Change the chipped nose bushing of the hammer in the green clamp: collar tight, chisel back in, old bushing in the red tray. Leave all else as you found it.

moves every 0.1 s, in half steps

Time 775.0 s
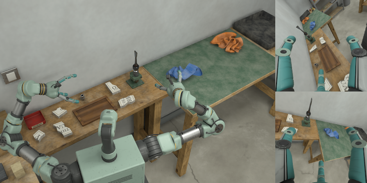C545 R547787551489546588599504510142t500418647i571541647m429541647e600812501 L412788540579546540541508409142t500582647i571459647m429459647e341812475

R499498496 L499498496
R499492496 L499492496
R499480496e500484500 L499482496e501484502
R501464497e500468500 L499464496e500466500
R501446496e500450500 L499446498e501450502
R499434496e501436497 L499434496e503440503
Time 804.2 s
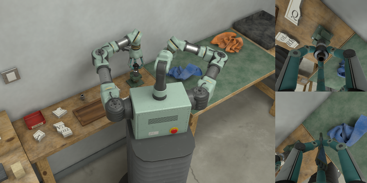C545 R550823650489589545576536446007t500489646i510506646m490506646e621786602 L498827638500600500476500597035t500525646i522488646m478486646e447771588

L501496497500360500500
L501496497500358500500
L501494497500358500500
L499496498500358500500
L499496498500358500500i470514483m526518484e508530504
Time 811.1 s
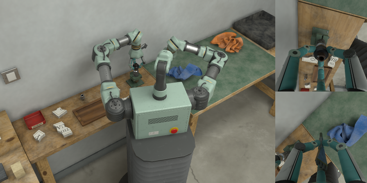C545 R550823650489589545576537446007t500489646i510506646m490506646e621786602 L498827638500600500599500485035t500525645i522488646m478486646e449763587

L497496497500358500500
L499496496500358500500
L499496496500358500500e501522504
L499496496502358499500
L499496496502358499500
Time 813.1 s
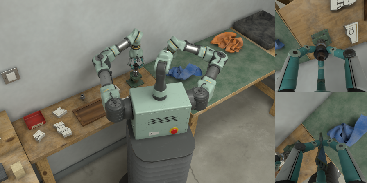C545 R550823650489589545576537446007t500489646i510506646m490506646e621786602 L498827638500600500431500428035t500525645i522488646m477487646e448781589

L499496498500404500500i470513483m527516484
L499496498500448500500
hold
Rm515492491
hold
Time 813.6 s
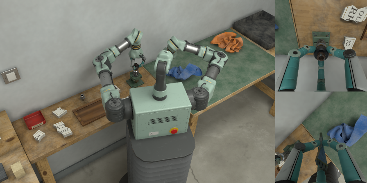C545 R550823650489589545576537446007t500489646i510506646m490506646e621786602 L498827638500600500458500409035t500525645i522488646m477487646e449784589

hold
Lt500489496i484507494m515508494
L497496499500504500500t500499500i499500500m501500500
Lt500501500i501499500m499499500
L497496497500512500500t500502500i502499500m498499500
L499498496502550499500t500503499i502498499m497498499
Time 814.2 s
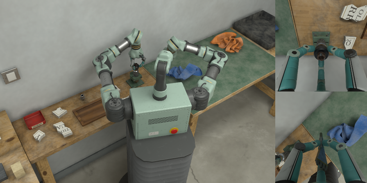C545 R550823650489589545576537446007t500489646i510506646m490506646e621786602 L498826638500600500456500410040t500528646i524487646m475486646e449783589

L499498496502592499500i502498500m498499500
L499498496500624500500i502499500
L497496497500636500500t500501500i503499500m499499500
L497496497500640500500t500502501i503499500m499499500
L497496497500640500500t500502501
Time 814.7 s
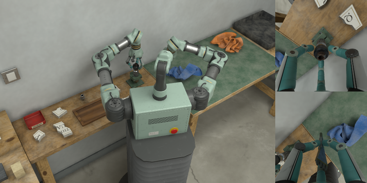C545 R550823650489589545576537446007t500489646i510506646m490506646e621786602 L498826638500600500402500480047t500531646i528484646m473484646e448778589

L499498496500642500500t500502501m499499501
L499498496500642500500e501482497
L499498496500642500500i500499500
L499496496500642500500
L499498496500642500500
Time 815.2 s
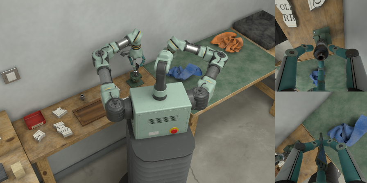C545 R550823650489589545576537446007t500489646i510506646m490506646e621786602 L498826638500600500432500574049t500532647i528483646m472484647e448773588

L499496496500642500500
L499496496500642500500
L497496497499642498500
L497498497499642498500
L497498497500640500500
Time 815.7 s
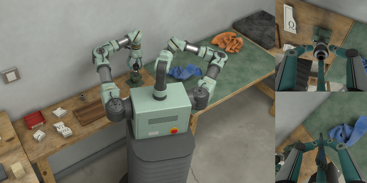C545 R550823650489589545576537446007t500489646i510506646m490506646e621786602 L498826638500600499528501596049t500532647i528483646m472484647e448768588

L499498496502640499500e507492502
L499496496500642500500
L499498496500642500500
L497496499500642500500
L499496496499642498500
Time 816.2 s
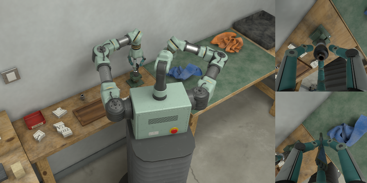C545 R550823650489589545576537446007t500489646i510506646m490506646e621786602 L498826638500600500597501526049t500532647i528483646m472484647e448765587

L499498496499642498500
L499498496500642500500
L497498497502642499500
L499496496500642500500
L497498497500642500500
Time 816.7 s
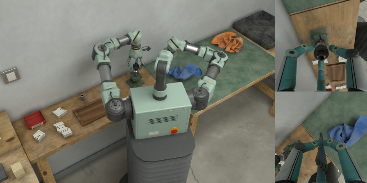C545 R550823650489589545576537446007t500489646i510506646m490506646e621786602 L498826638500600500572500430049t500532647i528483646m472484647e449762587

L499498496500642500500
L499498496500634500500
L499496496500596500500
L499496496500552500500
hold
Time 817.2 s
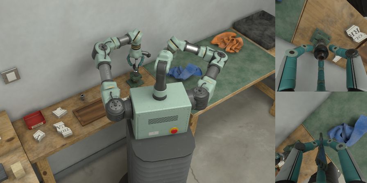C545 R550823650489589545576537446007t500489646i510506646m490506646e621786602 L498826638500600500509500400049t500532647i528483646m472484647e450759586

hold
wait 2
Lt500495500i497502500m505503500
L499498496500498500500
L497498497500496500500t500495500i497502501m505503500
Lt500495500i497502501m505503500
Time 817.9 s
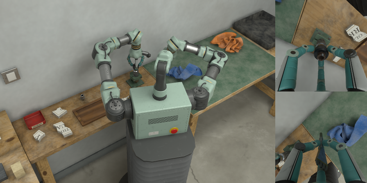C545 R550823650489589545576537446007t500489646i510506646m490506646e621786602 L498826638500600500508500400041t500528647i526485646m476486647e450759586

L499498496500496500500t500499500i496503500m501500500
L499498498500488500500i495503500e503512503
L499498498500450500500t500494498i494504498m507505497
L499498496500408500500t500485495i484509493m518511492
L497498497502378499500t500480492i479511489m524515488
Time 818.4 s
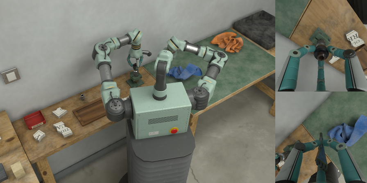C545 R550823650489589545576537446007t500489646i510506646m490506646e621786602 L498826638499600500531500405037t500527647i523487647m478486647e450761587

L499496496502364499500m522514488
L499496496502360499500t500482492m521515488
L499496498500358500500t500480491i476513487m524516486
L499496498500358500500t500478490i474514485m526518484e502524506
L499496496500358500500t500476488i471516482m529520481
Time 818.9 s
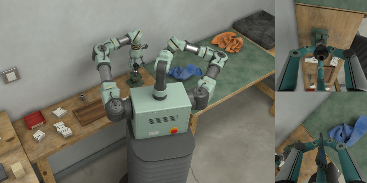C545 R550823650489589545576537446007t500489646i510506646m490506646e621786602 L498826638500600500597500475035t500525646i522487647m478486647e449763587

L499496496502358499500
L499496496502358499500i472516483
L499496496500358500500
L499496496500358500500
L499496496500358500500
